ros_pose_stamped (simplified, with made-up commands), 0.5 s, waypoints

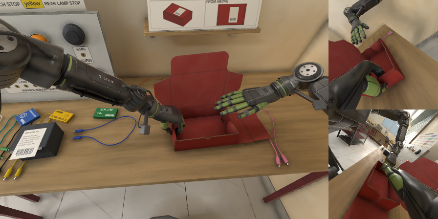R 425 -326 112, -1 27 -96, 3 96 27, 28, tips 55 104 74, 27 140 101, 5 154 101, -18 145 98, -40 123 85. L 432 -80 48, 1 -9 -100, -5 99 -9, 3, tips 14 -39 123, 24 -57 125, 7 -58 123, -10 -44 56, -22 -42 51. Base. Camera 99 -11 545, 67 -7 -74, -11 -99 0
right_pose: {position: {x: 0.4249, y: -0.3257, z: 0.1120}, orientation: {x: -0.014, y: -0.991, z: -0.134, w: 0.006}}
right_gripper: {position: 0.0283}
right_thumb: {thumb_x: 0.0552, thumb_y: 0.1037, thumb_z: 0.0744}
right_index: {index_x: 0.0266, index_y: 0.1405, index_z: 0.1008}
right_middle: {middle_x: 0.0048, middle_y: 0.1535, middle_z: 0.1014}
right_ring: {ring_x: -0.0176, ring_y: 0.1450, ring_z: 0.0976}
right_little: {little_x: -0.0403, little_y: 0.1225, little_z: 0.0854}
left_pose: {position: {x: 0.4323, y: -0.0802, z: 0.0475}, orientation: {x: -0.024, y: 0.999, z: -0.046, w: 0.004}}
left_gripper: {position: 0.0030}
left_thumb: {thumb_x: 0.0142, thumb_y: -0.0393, thumb_z: 0.1234}
left_index: {index_x: 0.0244, index_y: -0.0569, index_z: 0.1247}
left_middle: {middle_x: 0.0068, middle_y: -0.0577, middle_z: 0.1235}
left_ring: {ring_x: -0.0101, ring_y: -0.0441, ring_z: 0.0561}
left_little: {little_x: -0.0217, little_y: -0.0415, little_z: 0.0509}
base: {forward: 0.0000, left: 0.0000, turn_left: 0.000}

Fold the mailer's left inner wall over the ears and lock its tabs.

right_pose: {position: {x: 0.4258, y: -0.3256, z: 0.1116}, orientation: {x: -0.014, y: -0.991, z: -0.134, w: 0.006}}
right_gripper: {position: 0.0284}
right_thumb: {thumb_x: 0.0555, thumb_y: 0.1037, thumb_z: 0.0741}
right_index: {index_x: 0.0271, index_y: 0.1430, index_z: 0.0972}
right_middle: {middle_x: 0.0049, middle_y: 0.1535, middle_z: 0.1014}
right_ring: {ring_x: -0.0176, ring_y: 0.1444, ring_z: 0.0981}
right_little: {little_x: -0.0402, little_y: 0.1226, little_z: 0.0854}
left_pose: {position: {x: 0.4285, y: -0.0758, z: 0.0428}, orientation: {x: -0.024, y: 0.992, z: -0.121, w: -0.006}}
left_gripper: {position: 0.0006}
left_thumb: {thumb_x: 0.0174, thumb_y: -0.0559, thumb_z: 0.1176}
left_index: {index_x: 0.0224, index_y: -0.0491, index_z: 0.1218}
left_middle: {middle_x: 0.0060, middle_y: -0.0511, middle_z: 0.1219}
left_ring: {ring_x: -0.0101, ring_y: -0.0437, ring_z: 0.0561}
left_little: {little_x: -0.0213, little_y: -0.0415, little_z: 0.0510}
base: {forward: -0.0002, left: 0.0001, turn_left: 0.000}
